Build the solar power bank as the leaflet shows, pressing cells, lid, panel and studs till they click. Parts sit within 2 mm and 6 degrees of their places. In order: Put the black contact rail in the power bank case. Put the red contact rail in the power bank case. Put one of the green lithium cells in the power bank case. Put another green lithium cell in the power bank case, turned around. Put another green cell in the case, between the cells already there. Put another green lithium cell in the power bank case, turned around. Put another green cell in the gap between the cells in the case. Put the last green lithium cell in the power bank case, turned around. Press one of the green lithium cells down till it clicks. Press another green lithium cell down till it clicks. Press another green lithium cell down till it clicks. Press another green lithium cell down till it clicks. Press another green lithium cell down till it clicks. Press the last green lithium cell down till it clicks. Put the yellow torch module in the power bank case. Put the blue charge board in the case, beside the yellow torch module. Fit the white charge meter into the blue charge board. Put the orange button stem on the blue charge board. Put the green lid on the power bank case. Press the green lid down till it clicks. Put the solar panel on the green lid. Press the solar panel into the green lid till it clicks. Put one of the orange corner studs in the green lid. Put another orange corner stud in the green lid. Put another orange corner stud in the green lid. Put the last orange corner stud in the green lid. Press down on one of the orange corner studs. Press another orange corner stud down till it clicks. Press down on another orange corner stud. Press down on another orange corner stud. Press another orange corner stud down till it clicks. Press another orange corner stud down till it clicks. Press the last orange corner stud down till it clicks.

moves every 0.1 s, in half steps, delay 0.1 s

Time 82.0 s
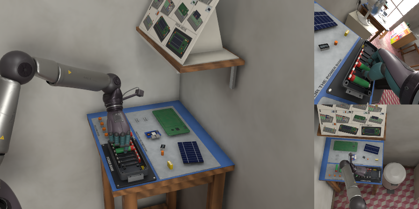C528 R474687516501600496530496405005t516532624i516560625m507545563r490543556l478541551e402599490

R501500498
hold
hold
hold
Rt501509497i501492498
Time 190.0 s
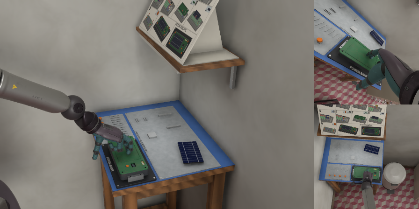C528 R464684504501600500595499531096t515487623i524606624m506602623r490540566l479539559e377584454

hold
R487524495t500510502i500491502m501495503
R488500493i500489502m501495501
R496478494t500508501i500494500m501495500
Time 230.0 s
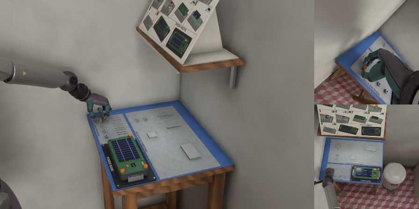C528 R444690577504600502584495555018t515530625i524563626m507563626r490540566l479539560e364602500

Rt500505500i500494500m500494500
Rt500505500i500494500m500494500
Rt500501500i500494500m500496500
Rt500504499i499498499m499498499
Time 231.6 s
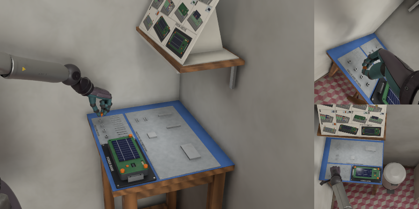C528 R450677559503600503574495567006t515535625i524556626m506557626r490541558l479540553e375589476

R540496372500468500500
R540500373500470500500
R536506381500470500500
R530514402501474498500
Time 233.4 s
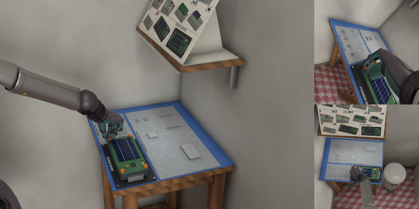C528 R460682528502600504553495585006t515536625i524556626m507557626r490542557l478541552e384585460

hold
hold
Rt500506498i499497499m500496499
Rt500502500i500499500m500499500
Rt500499500i500501500m500501500
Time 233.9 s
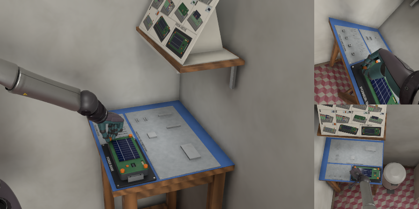C528 R460683528502600505553495585007t514535625i524556626m507557626r490542557l478542552e384585460

Rt500497500i500503500m500503500
Rt500495500i500505500m500505500
Rt501492499i500510499m500509499r500499504l500500502
Rt501495500i500507500m500506499l501498505
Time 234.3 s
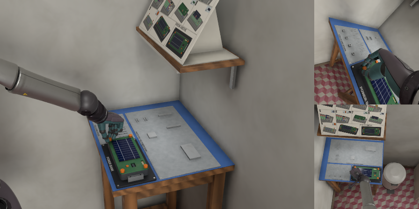C528 R460683528502600504553495585015t514531625i524561626m507562626r490542557l478542552e384585460

Rl500499504
Rr500500502
R499494497t500501500i500499500r500500502l500500502
R499490497r500500502
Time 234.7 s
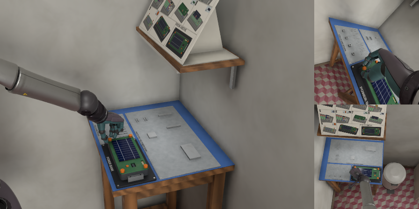C528 R460683528502600504553495585024t515527625i524567626m507566625r490541562l478540556e384585460

R501482498r500500502
R501478498r500500502l501500501
R501478498r500500502
R498480499
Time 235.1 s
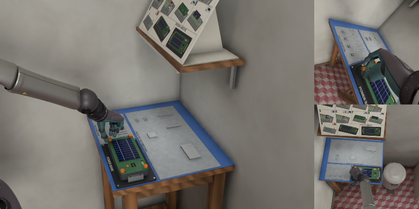C528 R460680528501600504553495585023t515528625i524566626m507566625r490541564l478540558e383585459

Rr500499501l500499501
Rr500499501
hold
hold
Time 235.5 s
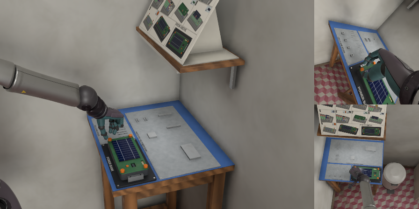C528 R460678528502600505553495585023t515528625i524566626m507566625r490540566l478539559e383585458

Rt504502500i500505500
Rt528514497i502525500m500512503r500499505l501500501
Rt547533484i503547494m500543503r498509535l500499513
Rt544549468i502563477m498571488r494551553l493521540
Rt518556458i500545477m497566476r492595529l482564537
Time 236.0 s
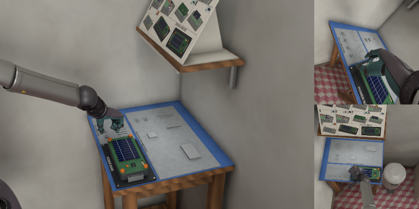C528 R460678528502600505553495585040t563559610i527615619m507612628r488552605l479540579e383585458

Rt495545464i500524482m498537479r494587498l481577512
Ri500508492m499513489r499547482l488555488
Rt491508496i499500501m500502498l497520488
Rt498493506i493477518m499478514r501494504
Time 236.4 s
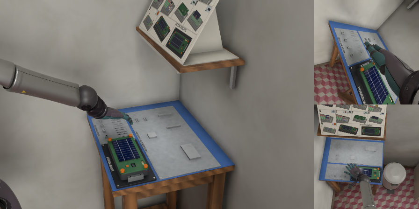C528 R460678528502600505553495585027t559602575i526639602m505649607r482638604l460616591e383585458

Rt495479512i490444527m499431517r503455517l502483510
Rt485466512i493424519m501404483r506414496l511441507
Rt473458502i498436504m502426455r506418459l516426478
Rt471463494m502468457r504454451l513448458
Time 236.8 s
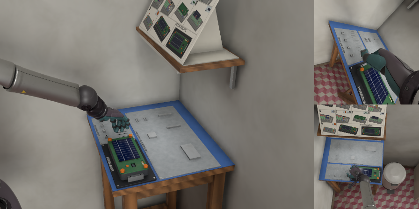C528 R460678528502600504553495585000t542569588i516563628m505550597r488551600l469556596e383585458

Rt481477494i501487497m501494481
Ri500496499m501498493l503499486
Rt496495498m500500495r500500494l501500496
R499498497503498499500t497497498i500497499
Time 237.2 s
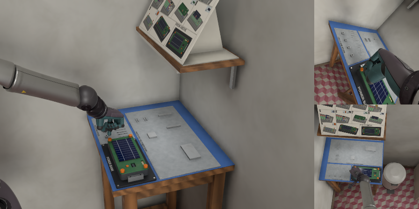C528 R460678528502600505553495585000t523546582i517549625m506543577r490540570l477539561e383585458

R500494496506494496500i500499500
R499496493513490490500
R499498491521486487500
R500506489521488487500
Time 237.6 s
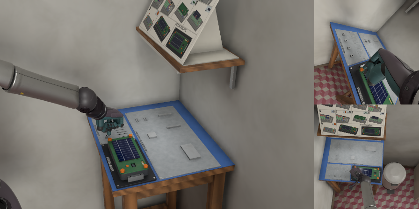C528 R459678528504600509549490586000t521544580i517548625m506544574r490540566l478539560e383584457

R503512493517492490500
R502526494
R500544496
R500546496
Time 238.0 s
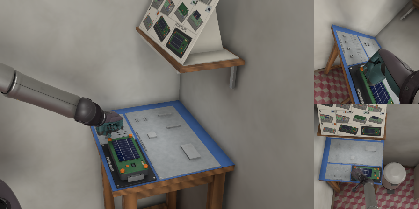C528 R460681527509598518545480587000t521544580i517548625m506544574r490540566l478539560e384585457

hold
hold
R499532497
hold
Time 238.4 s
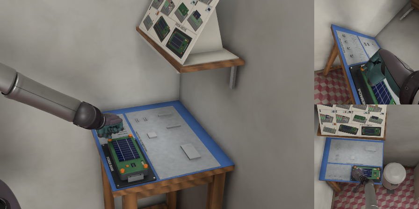C528 R460682527510597520545477587000t521544580i517548625m506544574r490540566l478539560e385585458

R499532497
R499528497
R499508497
R503486499496498500500i500499500
R526476506
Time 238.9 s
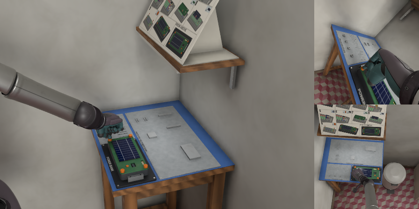C528 R460682527509598520544478587000t521544580i517549625m506544574r490540566l478539560e385585457

R552472515e519506532
R582478526
R594492530i500501500
R582506526
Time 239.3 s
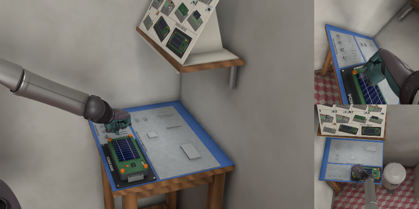C528 R471678531509598518544479588000t521544580i517547624m506544574r490540566l478539560e390586464

R558518516
R529534508
R512546503
R503540499
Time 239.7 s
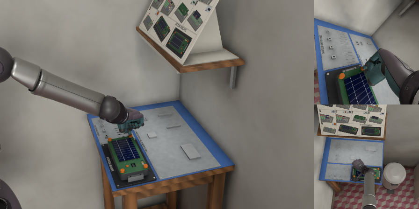C528 R479681533510598519544479587000t521544580i518546624m506544574r490540566l478539560e396589470

Ri499504502
hold
Ri499504502
Ri499503501
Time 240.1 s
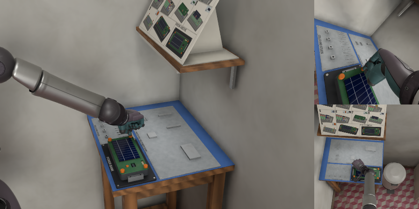C528 R479682533510597520544477587000t521544580i518545624m506544574r490540566l478539560e397589470

hold
R499518497
R499496497
R504480486i499504501
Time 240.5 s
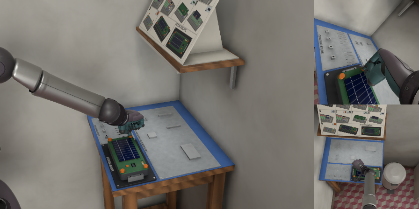C528 R478682533510598520544478587000t521544580i518545624m506544574r490540566l478539560e397589470

R511472463i499504501
R521470435
R528480406i500502501
R533490388
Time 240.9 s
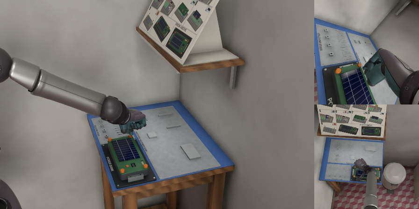C528 R481678525510598518544479587000t521544580i517546624m506544574r490540566l478539560e396588467

R537496379
R539498375e522502490
R539498375
R537500379
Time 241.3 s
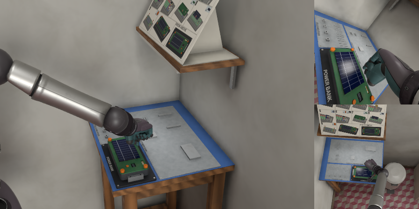C528 R487678507510598519544479587000t521544580i518548625m506544574r490540566l478539560e398588464

R534504386
R528510406
R521514435
R512526462
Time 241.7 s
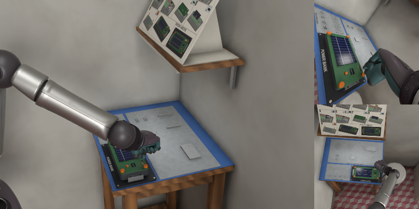C528 R493679489510598519544479587000t521544580i518548625m506544574r490540566l478539560e404589463

R503542482
R500546494
hold
R497534497
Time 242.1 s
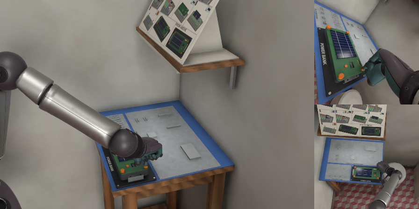C528 R494682487510597520544478587000t521544580i518548625m506544574r490540566l478539560e407590463

hold
Ri499500500
hold
R501528498
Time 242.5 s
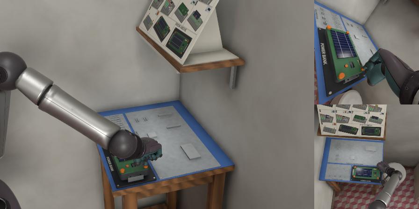C528 R493682487511597521543477587000t521544580i517549625m506544574r490540566l478539560e407590463

R501508498i500499500
R496486498
R475476492
R447472482i500498499
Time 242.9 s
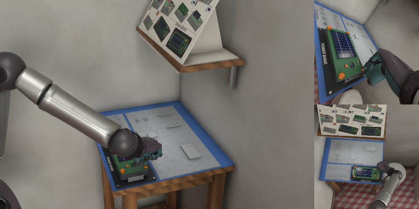C528 R493681487509598519544479587000t521544580i517548625m506544574r490540566l478539560e405590462

R416478472
R401492468i500501500
R415506471i500500501
R441518480i500499500
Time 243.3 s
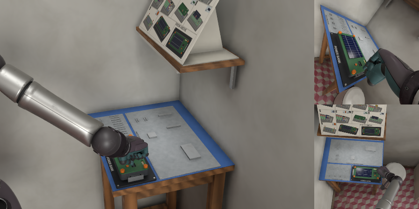C528 R479678482510598519544479587000t521544580i517548624m506544574r490540566l478539560e392586456

R468536489499500502500i500500501
R487548495
R496540498
R496534498
